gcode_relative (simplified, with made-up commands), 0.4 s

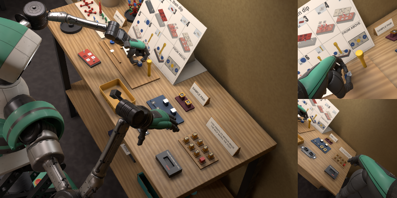R 365 -471 262, 0 0 -100, 100 0 0, 96, tips 15 -12 123, 21 106 124, 4 106 125, -13 107 122, -28 104 102. L 664 18 40, -3 -17 -99, -99 16 0, 5, tips 19 -33 107, 19 -59 108, 7 -46 62, -11 -43 55, -22 -42 51. Base. Camera -129 -1064 1292, 41 52 -75, 79 -61 1

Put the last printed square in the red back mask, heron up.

T2 G91 G1 X-51.5 Y64.6 Z1.4 A0.1 B-0.5 C31.0 S0.0
T2 M100 (thumb) 0.8 -5.1 -4.1
T2 M100 (index) 0.9 6.1 -3.8
